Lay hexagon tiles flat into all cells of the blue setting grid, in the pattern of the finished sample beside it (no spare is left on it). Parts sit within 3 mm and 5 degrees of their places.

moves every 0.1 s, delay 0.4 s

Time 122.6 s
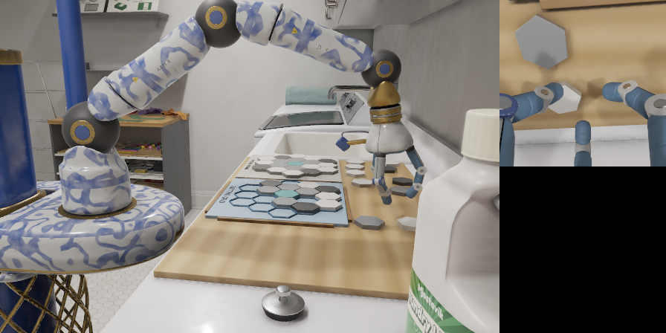C515 R574564450519598497565490575046t500469647i527516647m474516647e485481461

hold
R500499500
hold
R501500499
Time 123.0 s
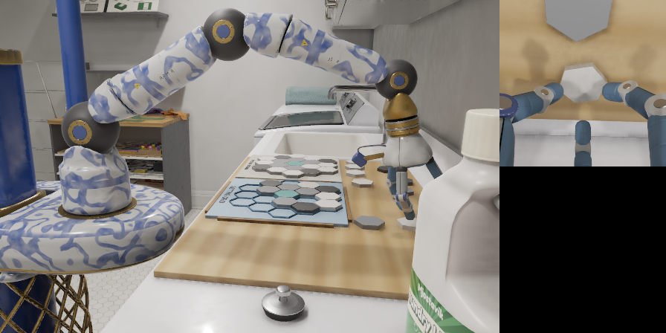C515 R578567444522597497559489580046t500469647i527516647m474516647e487484458

R509501499
R519502498
R524504498
R523506498
R516507498
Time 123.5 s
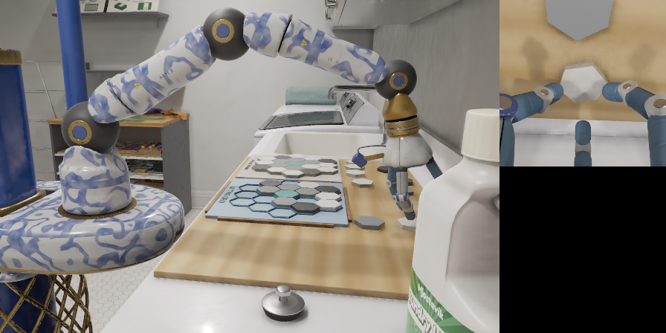C515 R579567444522597497559489580046t500469647i527516647m474516647e488486457

R508508499
R501507500
R497506501
R492502501
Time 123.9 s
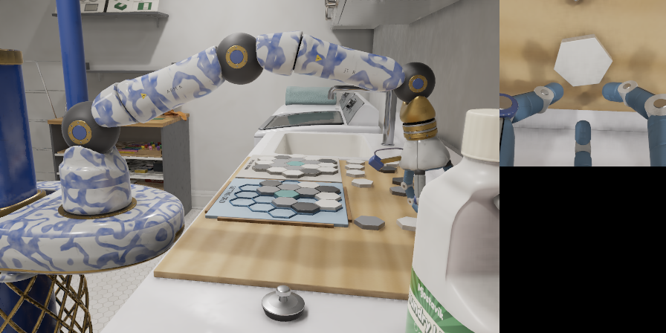C515 R589569443522598497559489580046t500469647i527516647m474516647e495500456

R486500501
R485499501
R488499501
R494498501
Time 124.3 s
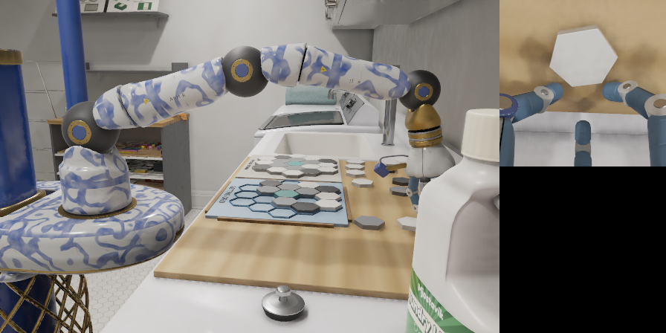C515 R589572443522597497559489580046t500469647i527516647m474516647e494498456

R498495501
R500492500
R499489500500500501500t500498500i502501500m498501500
R496492500500498504500
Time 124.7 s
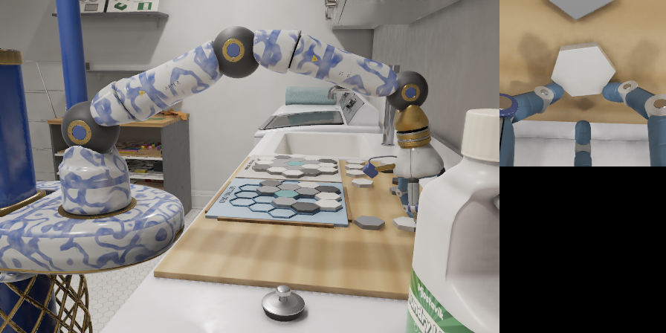C515 R583572443523597497559489580046t500469647i527516647m474516647e491491457

R493497500500495508500
R487500501501493511500
R482501502501492512500
R484500502500492511500
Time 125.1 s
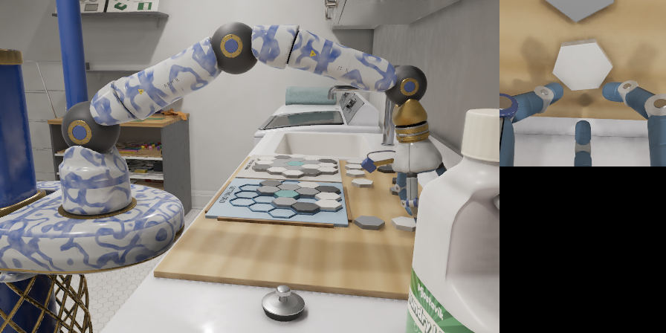C515 R583568443521598497558490580048t500468647i528516647m473516647e491491457

R490500501500494509500
hold
R498500500
hold
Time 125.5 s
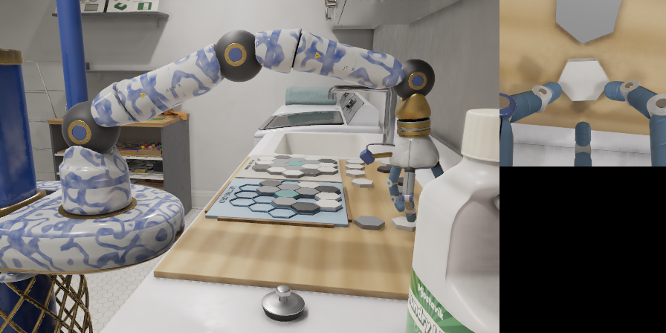C515 R577568444506600500551497586050t500467647i529517647m472517647e493496456

hold
R502504500500501500500
R503508499500503500500
R502509499
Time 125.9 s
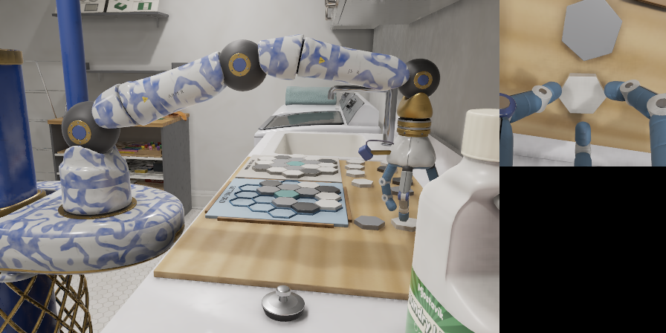C515 R575568444500600500547500588050t500467647i529517647m472517647e494498455

R501508500t500503500i497498500m503498500
R500506500t500506500i495497500m504497500
R500504500m504497500
Rt500501500i495497500m500499500
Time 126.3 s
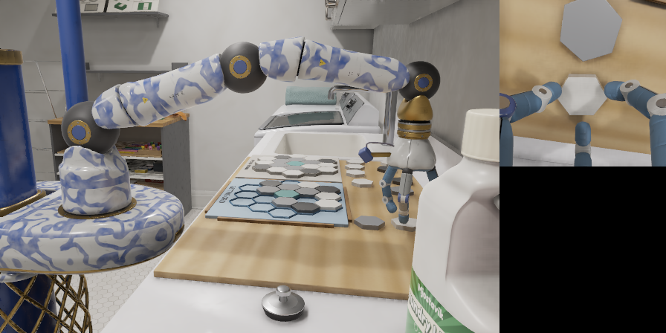C515 R575570444500600500550500587050t500467647i529517647m472517647e495500455

Rt500507498i492495497m508495497
R500501500
R500500500
Rt500506498i493496498m507496498
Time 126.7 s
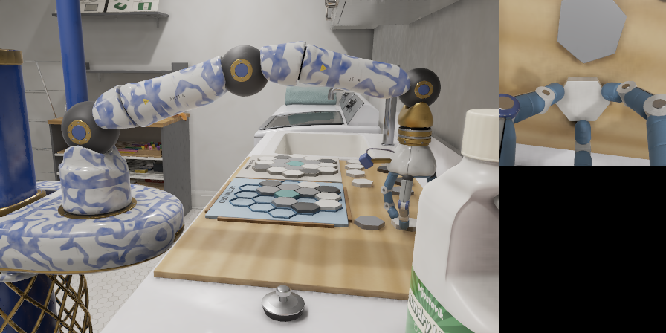C515 R575572444500600500550500587044t500471647i526515647m474515647e495501455

Rt500504499i493496498m508496498
Rt500505498i492496497m509495497
Rt500506498i491495496m510494496
Rt500507498i489494496m511494496
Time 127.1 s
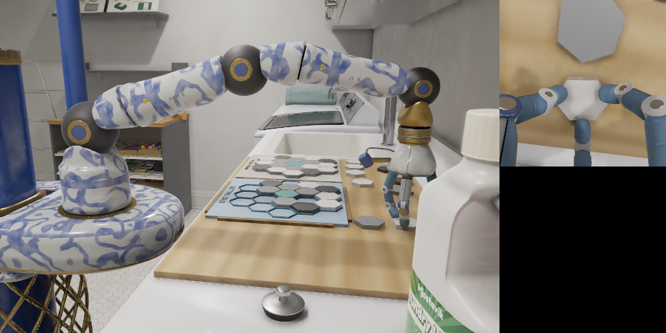C515 R575572444500600500550500587037t500475646i523513646m476514646e495501455

Rt500508497i488494495m513493495
hold
R500501500t500510496i486493494m515492494
R500500500i485492493m516491493
R500499500t500511495i484491492m517491492
R500498500t500512495i483491492m518490492
R500496500t500513494i482490491m519489491
R499493500t500514494i481490490m520489490
R495488503500498500500t500515494i480489490m521488490
R490485507500495500500t500516493i479488489m522488489
R480485513500494500500i478488489m523487488e484464511
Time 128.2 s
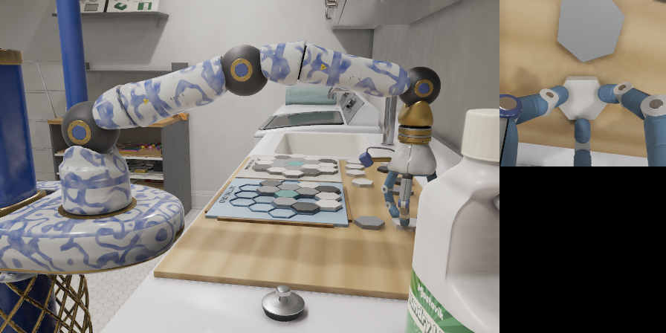C515 R576571444500600500550500587037t500475646i523513646m476513646e495500455

R471489519500493501500t500517492i477487487m524487487e476456515
R463493524500493501500t500518492i476487487m525486487
R459497527500493500500t500519491i475486486m526485485
R458500527500493500500
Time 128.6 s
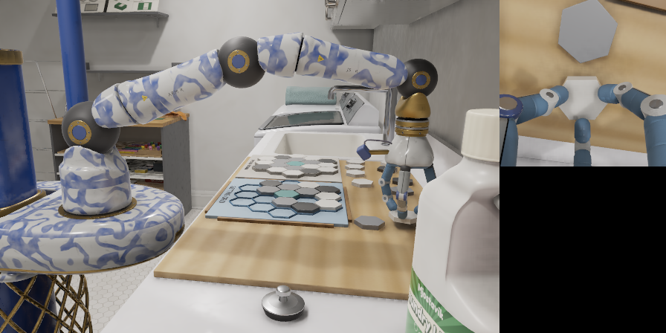C515 R573567446500600500546500589036t500475646i523513646m476513646e491491458

R458500527500493501500
R458500527500493502500
R459500527500493501500
R462500525500493501500
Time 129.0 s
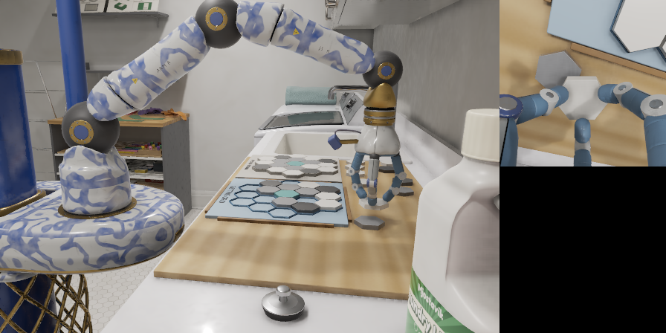C515 R557564457501600500536500593036t500475646i523513646m476513646e478472464

R467500521500493501500
R477502515500494501500
R485504510501496501500
R493503505501498501500
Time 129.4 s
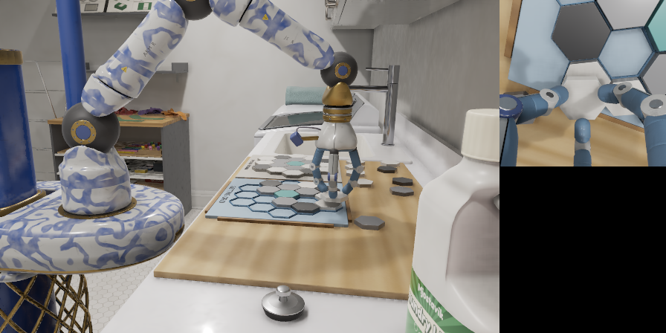C515 R539564469501600500526500597036t500475646i523513646m476513646e466461468

hold
hold
hold
R500501500
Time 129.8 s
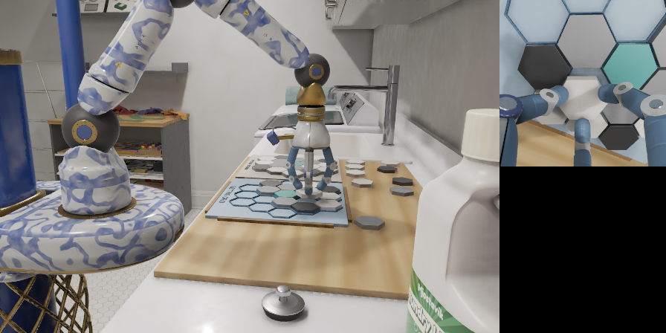C515 R530566475500600500518500598036t500475646i523513646m476513646e461458468

R500503501
R500506501
R500507500
R500506500
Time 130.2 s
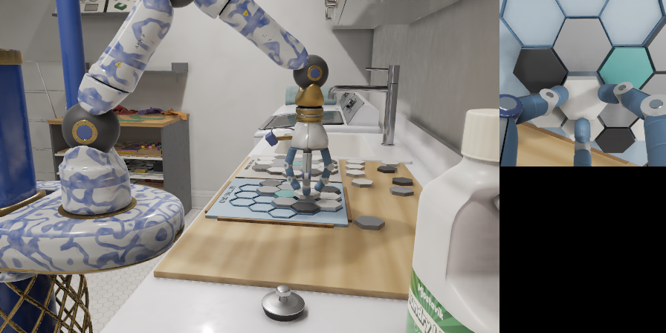C515 R530566475500600500518500598036t500475646i523513646m476513646e462458468

R500504500
Rt500513494i481490490m520489490
Rt500501498i494498497m506497497
Rt500493501i504503500m496503500
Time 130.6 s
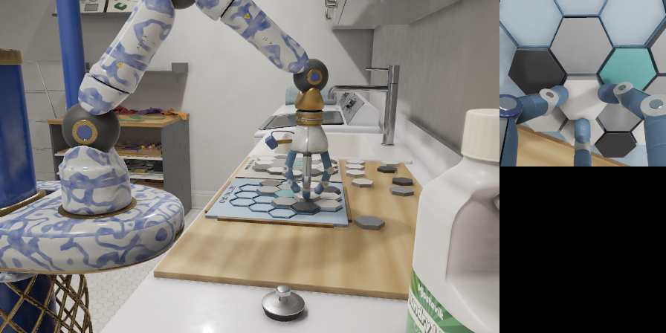C515 R530568476500600500518500598036t500475646i523513646m476513646e463459469

Rt500492501i506504501m495504500
Rt500492502i507505502m494505501
Rt500497501i504502501m497502501
Ri502501500
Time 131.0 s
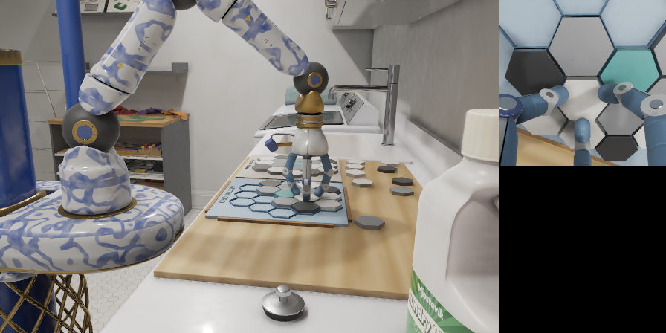C515 R530569476500600500518500598037t500474645i523512646m476513646e463459469

Ri501501500
hold
hold
R500495500t500500499
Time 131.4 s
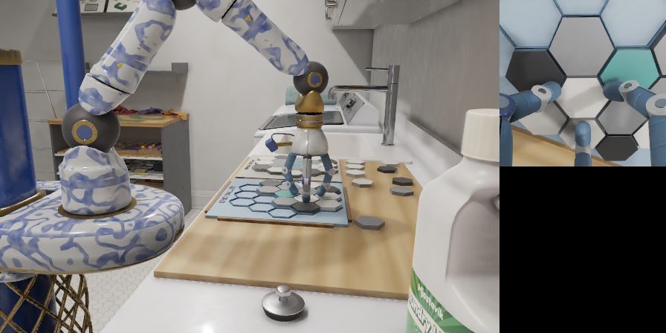C515 R530569476500600500518500598051t500467647i529517647m471517647e463459469

R500490499
R501486494500499500500
R503485488500497500500
R507488478500497500500
R510493467500497500500
R513497459500496500500
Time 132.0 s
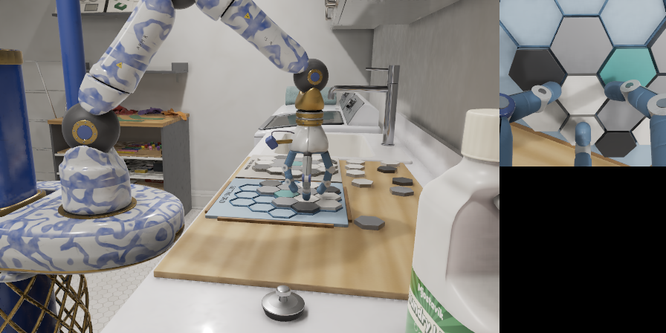C515 R530566475500600500518500598051t500467646i529517647m471517647e461458468

R514499454499496500500
R515499452499496500500
R515500453500496500500
R515500454500496500500e513511484
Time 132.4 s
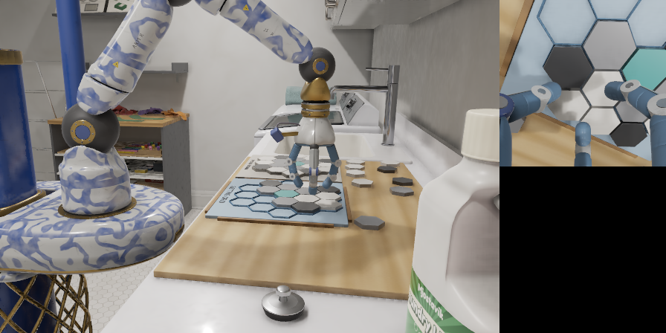C515 R533562464500600500513500599051t500467646i529517647m471517647e463459463

R514500453499497500500e513512484
R514500453499497499500e513514481
R514500453500496499500
R514500453500496500500
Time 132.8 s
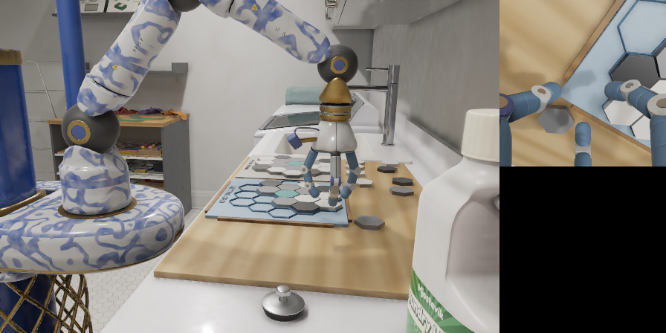C515 R539562444499600501507499600051t500467646i529517647m471517647e468464455

R514500454499496500500
R513503458499496499500
R511506463500497499500
R509509473500497499500
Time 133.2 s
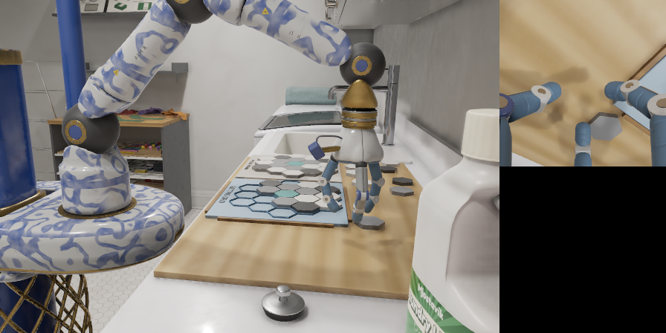C515 R545562423499600501501499600051t500467646i529517647m471517647e474471445

R506509483
R502505493499499500500
hold
hold
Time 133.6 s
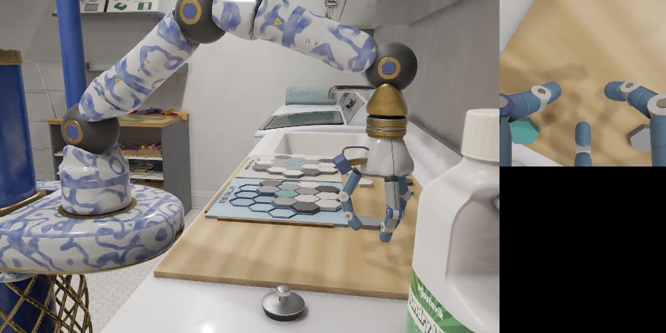C515 R550564406499600501496499600051t500467646i529517647m471517647e479480437

hold
B500501500
B500506500
B500512500
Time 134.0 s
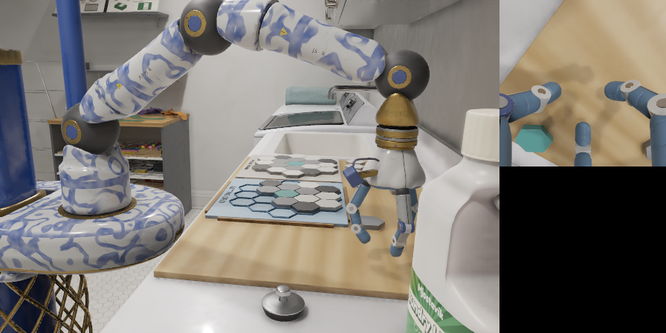C515 R551566403499600500494500600051t500467646i529517647m471517647e480482436

B500518500
R500500501 B500524500
B500530500
B500535500
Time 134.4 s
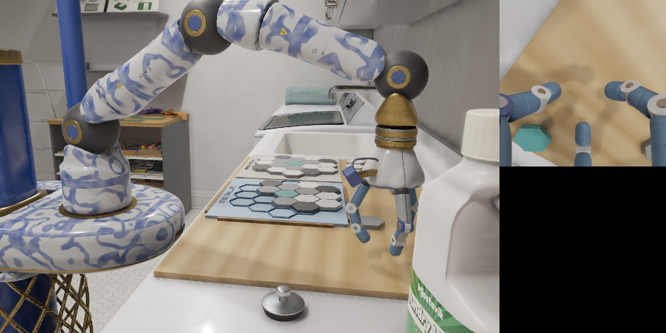C515 R552566405500600500494500600051t500467646i529517647m471517647e480482438

B501540499
B501544499
B500548500
B500551500
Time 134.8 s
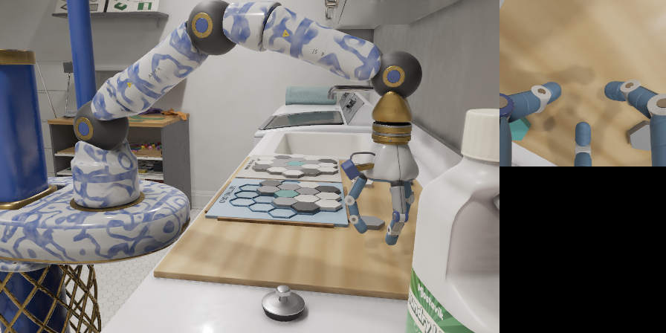C515 R554566417500600500494500600051t500467646i529517647m471517647e482482450

B500553500
B501556499
B501558499
B500559500
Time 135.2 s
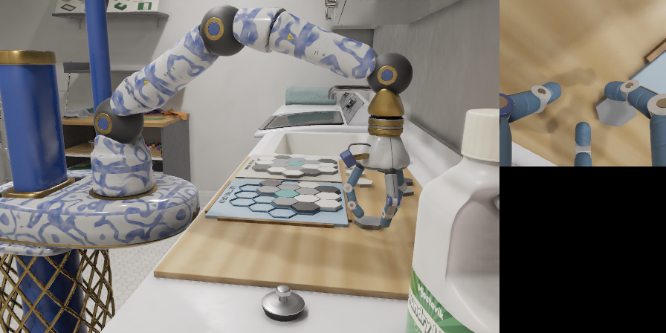C515 R557566437500600500495500600051t500467646i529517647m471517647e486482470

B500558500
B500558499
B501557499
B500556500
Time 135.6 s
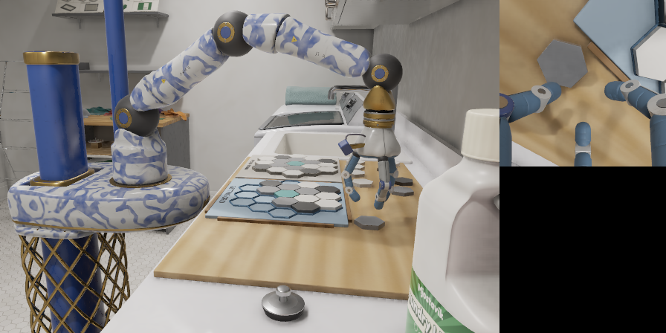C515 R562566462500600500495500600051t500467646i529517647m471517647e491482495

B500552500
B500549500
B501546500
B501541500
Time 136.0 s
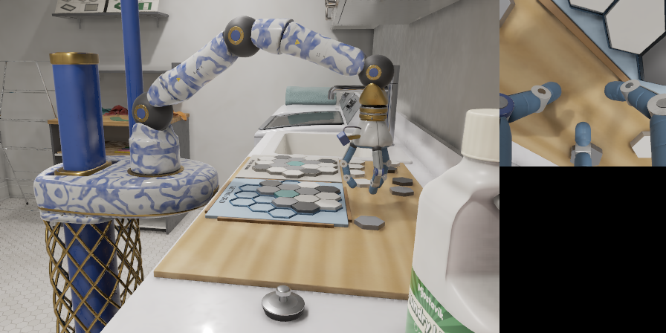C515 R567566486500600500495500600051t500467646i529517647m471517647e495482519

B500536500
B500532499
B500526499
B500520500
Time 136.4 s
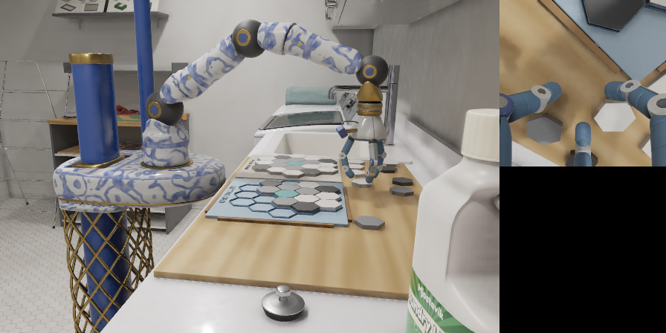C515 R571566506500600500495500600051t500467646i529517647m471517647e499482539

B500514500
B500509500
hold
hold
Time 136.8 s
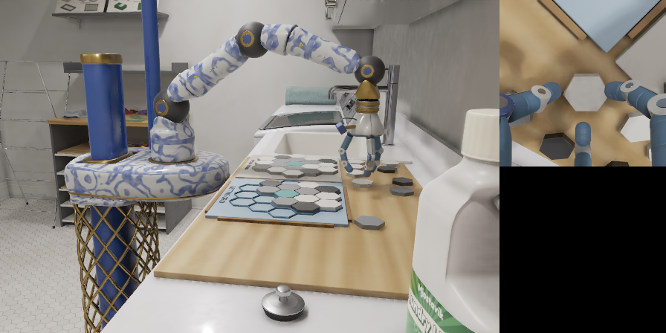C515 R572566517500600500495500600051t500467646i529517647m471517647e501482550

hold
hold
hold
R500500500
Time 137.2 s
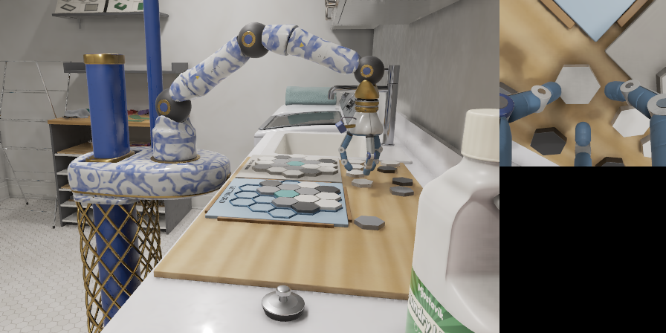C515 R573566519500600500495500600051t500467646i529517647m471517647e502482553

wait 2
R500501498
R500502496
R500503495
R499505496
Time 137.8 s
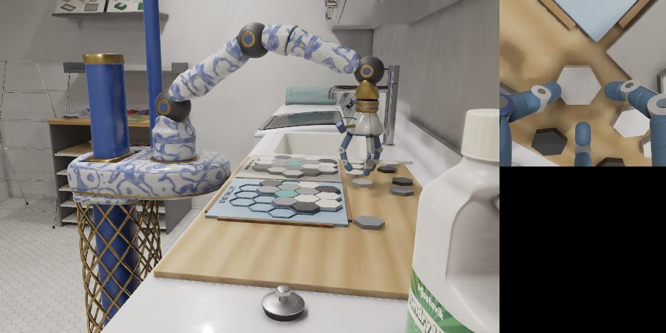C515 R573566519500600500495500600051t500467646i529517647m471517647e502482552

R500511498
R500516499t500502501i498498500m503498500
R500514500t500504501i496497500m505497500
R500507500i496497500
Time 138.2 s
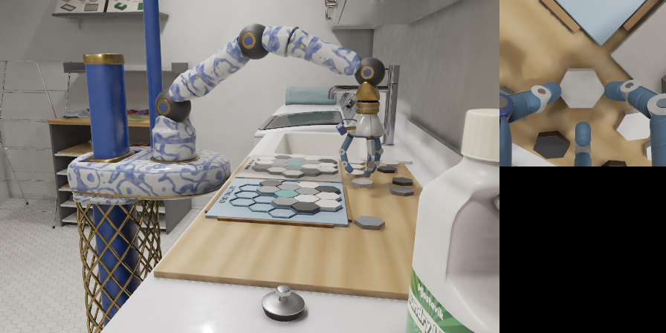C515 R573567517499600500495500600051t500467646i529517647m471517647e502483551

Rt500506500i495498500m502499500
Rt500505498i494497498m506496498
Rt500506498i492496497m508495497
R500500500
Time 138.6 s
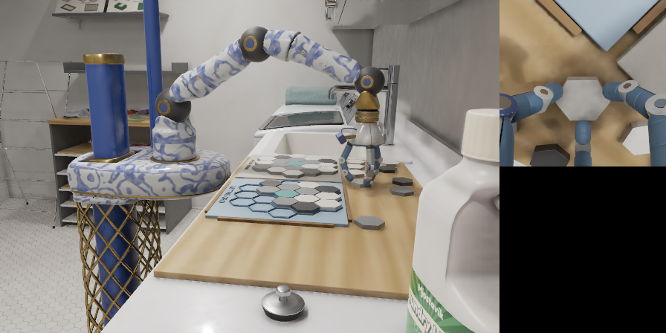C515 R573572517500600500495500600045t500469647i527515647m474515647e503484551

Rt500505498i494496498m508495497
Rt500505499i494496498m507496498
R499501500t500504499i493496498m508496497
Rt500505499i491496497m509495497
Rt500506498i490495496m510495496
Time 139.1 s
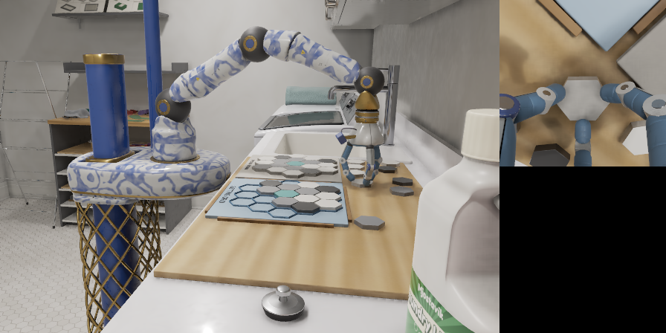C515 R573572517500600500495500600037t500474646i524514646m477513646e503484551

Rt500507498i489494496m511494496
Rt500508497i488494495m513493495
R500501500i487493495m514493494
R500500500t500509496i486492494m515492493
R500499500
R500498500t500511496i484491493m517491493
R500495500t500512495i483491492m518490491
R499492500t500513495i482490492m519490491
R493488499500501500500
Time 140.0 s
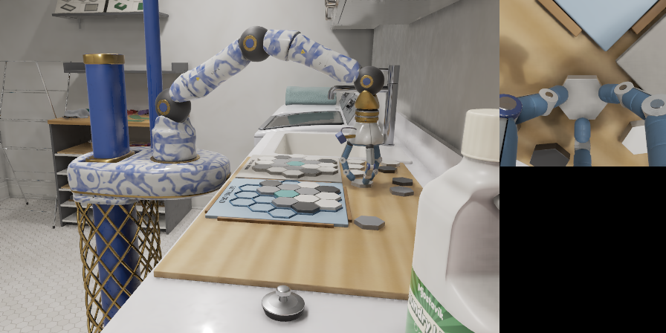C515 R573572517500600500495500600037t500474646i524513646m477513646e503484551

R486484498500503500500
R474485496500505500500
R462490495500506500500
R452495493501506500500t500514494i480490490m520489490
